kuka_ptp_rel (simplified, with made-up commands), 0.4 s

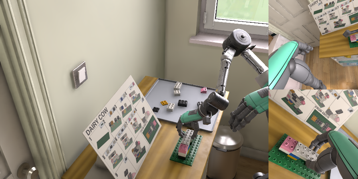R joints -26 137 48 129 78 -73 107, 483 -159 72, 0 1 -100, 90 -43 0, 27, tips 15 24 125, 23 66 125, 6 66 125, -10 43 56, -22 42 51. L joints 148 43 -70 116 106 -110 76, 349 95 346, 0 0 -100, -100 0 0, 96, tips 15 12 123, 21 -106 124, 4 -106 125, -13 -107 122, -28 -104 102. Torso joints 159. Base. Camera 691 751 909, 1 -84 -54, -100 2 -5

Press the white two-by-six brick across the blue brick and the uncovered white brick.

R: PTP_REL {A1 -5.28, A2 -1.15, A3 1.44, A4 0.23, A5 -4.81, A6 -1.05, A7 1.78}
R: GRIP(11.1)
R: SET_thumb({thumb_x 2.5, thumb_y 14.2, thumb_z -6.2})
R: SET_index({index_x -0.4, index_y -6.1, index_z -2.6})
R: SET_middle({middle_x -0.4, middle_y -6.0, middle_z -2.2})
R: SET_ring({ring_x 0.1, ring_y -0.2, ring_z 1.1})
R: SET_little({little_x -0.4, little_y 0.0, little_z 1.1})
L: PTP_REL {A1 -0.13, A2 -0.16, A3 -0.18, A4 -0.36, A5 -0.26, A6 0.07, A7 -0.29}
